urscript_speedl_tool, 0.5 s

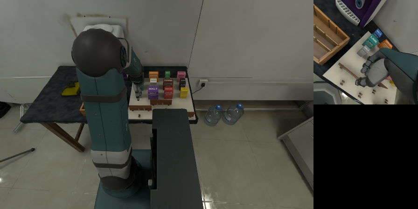R -111 621 556, 1 95 -30, 1 30 95, 14, tips 15 11 125, 20 40 114, 5 41 112. Base. Head -90 52. Camera 1533, 0 79 61, 100 0 0

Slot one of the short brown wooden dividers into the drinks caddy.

speedl(in_tool([0.001, 0.012, 0.037, 0.00, 0.00, 0.00]), a=5)
rq_move(215)
set_thumb([0.000, -0.002, 0.000])
set_index([0.000, 0.000, 0.000])
set_middle([0.000, 0.000, 0.000])
set_base([0.000, 0.000, 0.000])
set_head([0.00, 0.00])
